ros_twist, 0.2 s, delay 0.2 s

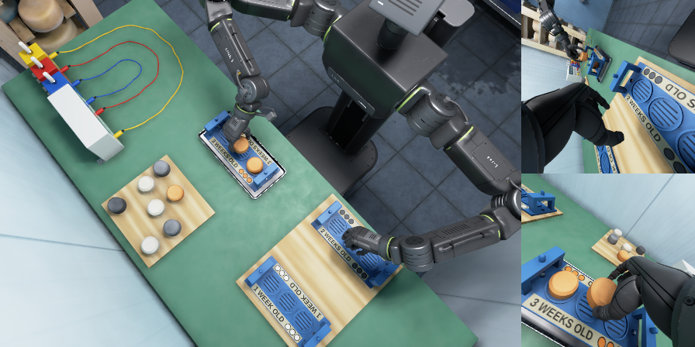R 468 -118 114, 0 17 -98, 100 1 0, 32, tips 12 9 104, 12 70 105, 6 38 54, -9 35 48, -18 35 44. L 428 336 122, 41 1 -91, -2 100 0, 30, tips 13 -10 104, 13 -68 105, 6 -36 62, -9 -34 56, -18 -33 50. Base. Camera 678 204 1123, -19 -20 -96, -75 66 1

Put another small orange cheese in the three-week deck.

right_twist: {linear: {x: 0.002, y: -0.006, z: -0.075}, angular: {x: 0.00, y: 0.00, z: 0.00}}
right_gripper: {position: 0.017}
right_thumb: {thumb_x: 0.000, thumb_y: 0.000, thumb_z: 0.000}
right_index: {index_x: 0.000, index_y: 0.000, index_z: 0.000}
right_middle: {middle_x: 0.000, middle_y: 0.000, middle_z: 0.000}
right_ring: {ring_x: 0.000, ring_y: 0.000, ring_z: 0.000}
right_little: {little_x: 0.000, little_y: 0.000, little_z: 0.000}
left_twist: {linear: {x: 0.000, y: 0.000, z: 0.000}, angular: {x: 0.00, y: 0.00, z: 0.00}}
left_gripper: {position: 0.030}
left_thumb: {thumb_x: 0.000, thumb_y: 0.000, thumb_z: 0.000}
left_index: {index_x: 0.000, index_y: 0.000, index_z: 0.000}
left_middle: {middle_x: 0.000, middle_y: 0.000, middle_z: 0.000}
left_ring: {ring_x: 0.000, ring_y: 0.000, ring_z: 0.000}
left_little: {little_x: 0.000, little_y: 0.000, little_z: 0.000}
cmd_vel: {linear: {x: 0.000, y: 0.000}, angular: {z: 0.00}}
